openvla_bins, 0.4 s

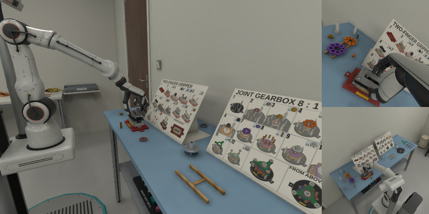R -153 30 1037, 0 96 26, 90 -11 42, 53, tips 21 29 176, 34 103 178, 9 103 178, -15 61 79, -31 60 72. Base. Camera 387, -1 -96 -26

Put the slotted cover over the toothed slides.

128 132 129 128 128 128 72 128 128 128 128 128 128 128 128 128 128 128 128 128 128 128 128 128 128
